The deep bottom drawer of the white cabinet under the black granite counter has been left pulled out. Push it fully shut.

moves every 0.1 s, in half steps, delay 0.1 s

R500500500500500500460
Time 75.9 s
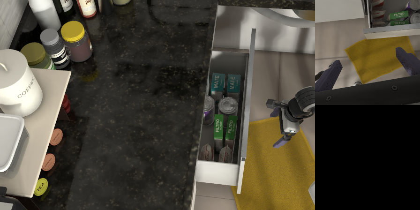C557 R566876457466594505504496600110e656875474

R500508509499500502460e513504491
R501520522498500504460e528506478
R500536538499502506460e548510463
R501548549498502508460e552518454
R502558561500502509460
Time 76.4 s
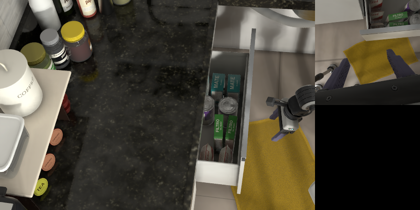C557 R566883464462593505505497600070e664877467

R501566569499502511460
R501574573499504513460
R502576576499504513460
R504576577500504513460
R504576577502504514469
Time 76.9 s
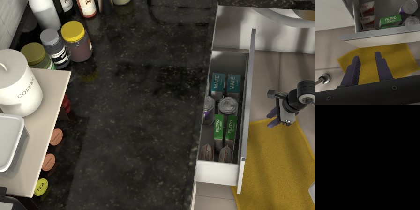C557 R567901483453588504508499600030e667896455

R502578576502506514500
R502578576502506514500
R500578575501504516500e509520471
R500578575501504516500e522492482
R502578576502506514500e513492491
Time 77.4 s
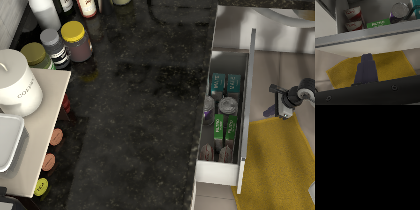C557 R567920501443582507511500599000e667906447

R498578574502506514500e503498499
R495574568502504514500e489510504
R491566562501504512500e482512509
R483552550500504509500e479508517
R478536538502502505500
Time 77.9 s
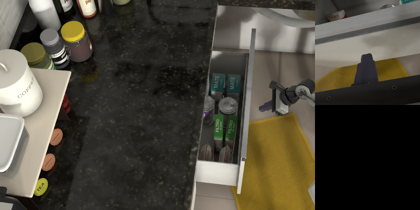C557 R566940520433574510516500599000e666907448

R480522524
hold
hold
hold
R496500500499500502500
R480500504
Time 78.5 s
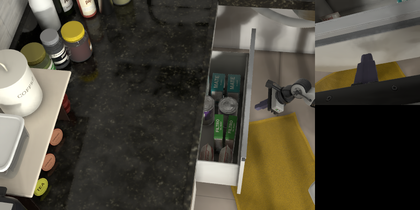C557 R563942523433573511516500599000e663908450

R462500506
R450498508501500503500
R447500509
R438500511
R426500512501500503500
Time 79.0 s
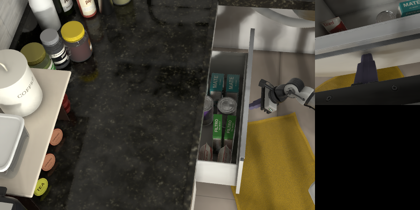C557 R553942525431572511516500599000e657908457

R414500513502502505500
R406500513
R398500514500500504500
R398500514500498504500
R405500515
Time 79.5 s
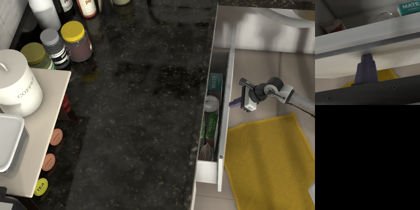C557 R530942528429570511516500599000e641907468

R414500513503500504500
R427500510
R440500510501502503500
R455500507
R465500508
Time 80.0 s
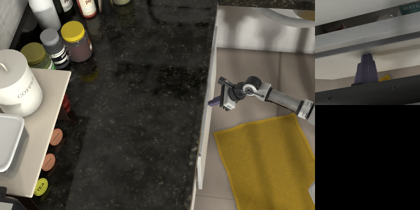C557 R511942531428568512516500599000e627905474

R473500505
R480500504
hold
hold
hold
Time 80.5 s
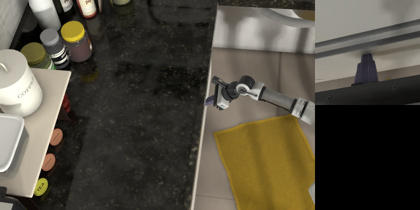C557 R507942532428569512517500599000e624904475

hold
R488500501
hold
R493500501
R510500498
R534498494501500503540
R566490491501500503540
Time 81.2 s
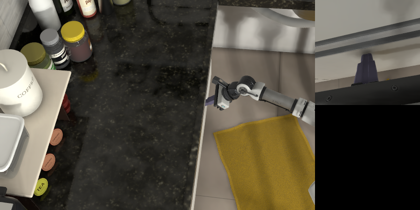C557 R510942532428568512516500599000e627905474

R586478487499500502540
R595464485500500500540
R594456484500500500540
R578458488500498500540
R560466490498498499540e543496478
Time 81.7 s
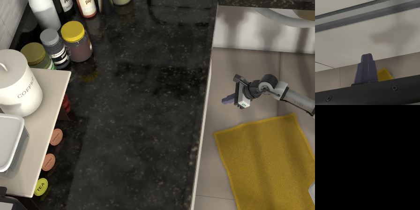C557 R532934528427567513517499599003e646905466

R534480494498500499540
R512492497500500500540
R500500500500500500540
R500500500500500500540
R500500500500500500540
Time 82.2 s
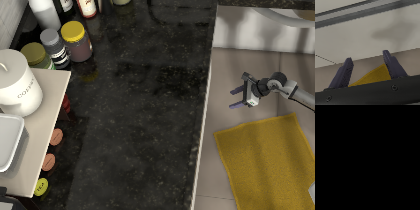C557 R536931527427568512517500599075e649905465

R500500500500500500535
hold
hold
hold
hold
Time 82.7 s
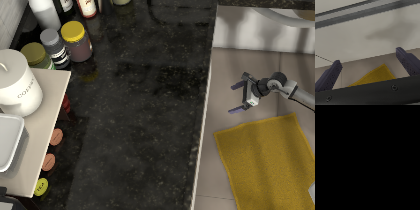C557 R536931527427568512517500599110e649905465

hold
hold
hold
hold
hold
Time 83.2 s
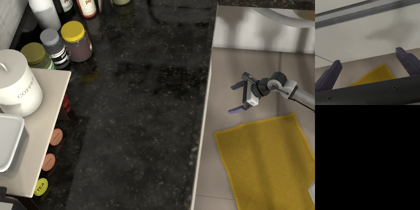C557 R536931527427568512517500599110e649905465

done
